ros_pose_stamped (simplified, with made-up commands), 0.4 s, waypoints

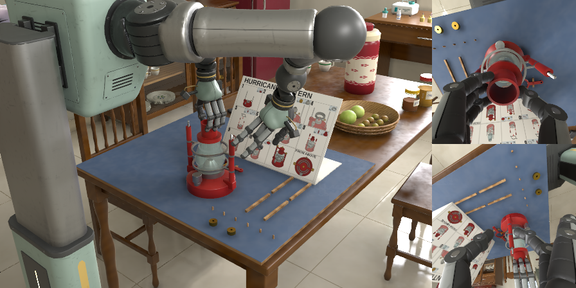R 431 -267 266, 13 35 -93, -94 35 0, 33, tips 0 -26 145, 23 96 135, 0 24 146, -23 101 131. L 471 -8 244, 0 -2 -100, 27 96 -2, 46, tips 0 31 145, 23 -25 146, 0 -33 147, -23 -24 146. Base. Camera -575 -951 863, 68 59 -44, 65 -76 -3
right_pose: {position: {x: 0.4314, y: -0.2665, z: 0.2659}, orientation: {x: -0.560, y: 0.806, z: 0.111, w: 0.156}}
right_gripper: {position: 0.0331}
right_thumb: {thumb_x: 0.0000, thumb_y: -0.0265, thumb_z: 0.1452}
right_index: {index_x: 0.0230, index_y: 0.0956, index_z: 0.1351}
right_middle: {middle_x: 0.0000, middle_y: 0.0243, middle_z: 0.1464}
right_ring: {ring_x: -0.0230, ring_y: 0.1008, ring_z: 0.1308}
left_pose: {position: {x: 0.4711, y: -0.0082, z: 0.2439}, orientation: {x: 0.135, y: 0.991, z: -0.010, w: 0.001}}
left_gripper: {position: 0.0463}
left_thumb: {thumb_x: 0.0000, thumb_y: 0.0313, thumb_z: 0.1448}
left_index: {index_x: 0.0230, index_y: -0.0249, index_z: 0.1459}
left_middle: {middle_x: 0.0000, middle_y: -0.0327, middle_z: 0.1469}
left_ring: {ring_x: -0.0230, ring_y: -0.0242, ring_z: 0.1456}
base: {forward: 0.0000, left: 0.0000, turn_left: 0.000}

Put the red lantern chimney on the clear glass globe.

right_pose: {position: {x: 0.4307, y: -0.2669, z: 0.2660}, orientation: {x: -0.560, y: 0.806, z: 0.111, w: 0.155}}
right_gripper: {position: 0.0332}
right_thumb: {thumb_x: 0.0000, thumb_y: -0.0260, thumb_z: 0.1451}
right_index: {index_x: 0.0230, index_y: 0.0996, index_z: 0.1315}
right_middle: {middle_x: 0.0000, middle_y: 0.0241, middle_z: 0.1464}
right_ring: {ring_x: -0.0230, ring_y: 0.1031, ring_z: 0.1286}
left_pose: {position: {x: 0.4711, y: -0.0082, z: 0.2339}, orientation: {x: 0.135, y: 0.991, z: -0.014, w: -0.001}}
left_gripper: {position: 0.0315}
left_thumb: {thumb_x: 0.0000, thumb_y: 0.0232, thumb_z: 0.1429}
left_index: {index_x: 0.0230, index_y: -0.0221, index_z: 0.1450}
left_middle: {middle_x: 0.0000, middle_y: -0.0207, middle_z: 0.1449}
left_ring: {ring_x: -0.0230, ring_y: -0.0240, ring_z: 0.1453}
base: {forward: 0.0001, left: 0.0002, turn_left: 0.000}
